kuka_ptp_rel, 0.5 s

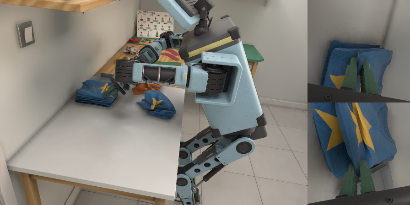R joints 107 48 -100 118 25 -52 -2, 572 -143 73, 70 29 -65, 68 -1 73, 7. L joints 118 4 -111 95 41 -87 17, 571 -4 69, 72 18 -67, 68 0 73, 8. Torso joints 372. Base. Camera 189 1123 691, 9 -87 -49, -98 -15 9

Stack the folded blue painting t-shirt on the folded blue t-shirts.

R: PTP_REL {A1 -0.95, A2 0.04, A3 -0.03, A4 0.26, A5 -1.26, A6 -0.15, A7 0.58}
R: GRIP(4.3)
L: PTP_REL {A1 -0.62, A2 -0.06, A3 -0.36, A4 0.47, A5 -0.62, A6 -0.34, A7 0.75}
L: GRIP(5.2)
